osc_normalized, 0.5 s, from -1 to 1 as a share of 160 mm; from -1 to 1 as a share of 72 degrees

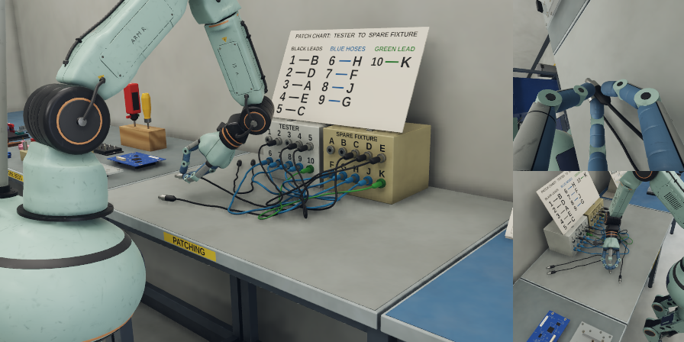R 342 144 57, -28 73 -62, 22 -58 -78, 10, tips 0 -14 147, 14 5 145, -11 4 143. Base. Camera -468 -923 415, 68 69 -26, 70 -71 -4

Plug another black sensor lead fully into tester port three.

[0.155, -0.128, 0.280, -0.217, -0.054, -0.218, 1.00, 0.000, 0.000, 0.000, 0.000, 0.000, 0.000, 0.000, 0.000, 0.000, 0.000, 0.000, 0.000]
